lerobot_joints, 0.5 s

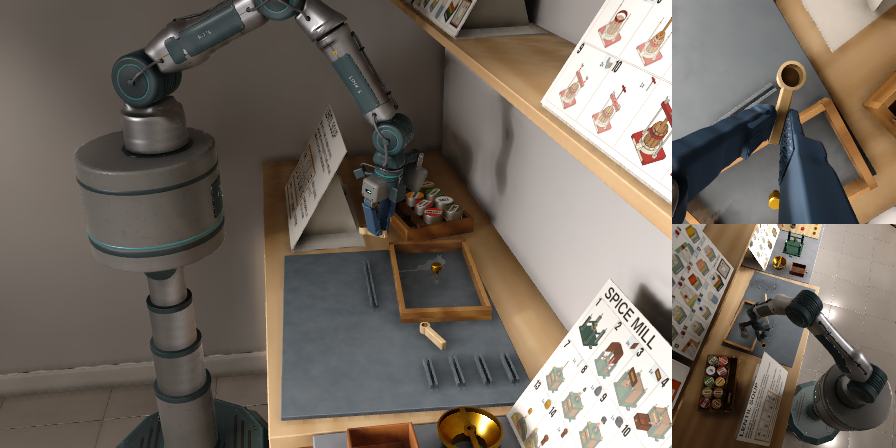R joints 24 56 91 8 41 24, 554 -205 108, -10 14 -99, 80 59 1, 10. Torso joints 410. Base. Camera 321 -1683 847, 8 90 -43, 99 -10 -4
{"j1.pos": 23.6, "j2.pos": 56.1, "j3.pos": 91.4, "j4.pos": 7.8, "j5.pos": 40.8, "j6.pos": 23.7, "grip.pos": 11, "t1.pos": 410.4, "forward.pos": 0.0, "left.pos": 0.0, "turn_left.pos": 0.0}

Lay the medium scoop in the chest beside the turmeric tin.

{"j1.pos": 8.5, "j2.pos": 56.4, "j3.pos": 90.5, "j4.pos": 8.7, "j5.pos": 34.1, "j6.pos": 58.3, "grip.pos": 0, "t1.pos": 410.4, "forward.pos": 0.0, "left.pos": 0.2, "turn_left.pos": 0.0}
